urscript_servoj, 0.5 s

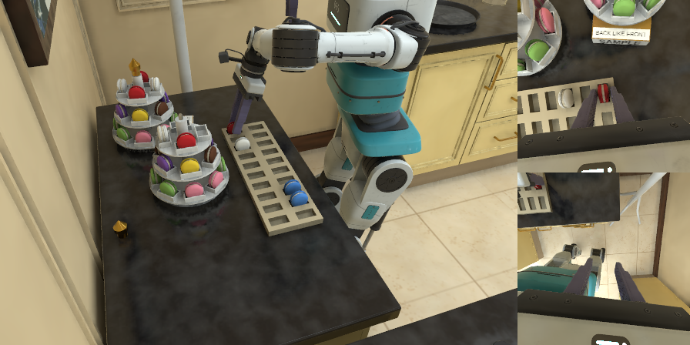R joints 134 52 -88 134 -45 97 -95, 240 -179 249, 0 0 -100, 0 -100 0, 50. L joints 105 27 -112 117 -104 74 105, 441 99 34, 30 6 -95, 21 -98 0, 31. Torso joints 390. Base. Camera 472 1120 707, -7 -76 -64, -99 10 -1
servoj([2.3341, 0.9107, -1.5389, 2.3318, -0.7902, 1.6876, -1.6630]) # right
rq_move(155) # right
servoj([1.8259, 0.4678, -1.9626, 2.0462, -1.8110, 1.2892, 1.8285]) # left
rq_move(193) # left
set_torso([0.390])
set_base([0.000, 0.000, 0.0000])

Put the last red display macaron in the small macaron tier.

servoj([1.8284, 0.4690, -1.9593, 2.0468, -1.8067, 1.2918, 1.8262]) # left
rq_move(225) # left
